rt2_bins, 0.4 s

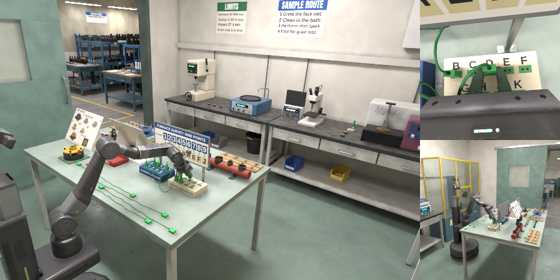R 760 -218 96, 57 2 -82, 3 -100 0, 24. Base. Camera -378 -1280 948, 73 58 -36, 63 -77 4

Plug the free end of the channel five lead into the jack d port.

0 127 128 124 128 128 128 255 128 128 128
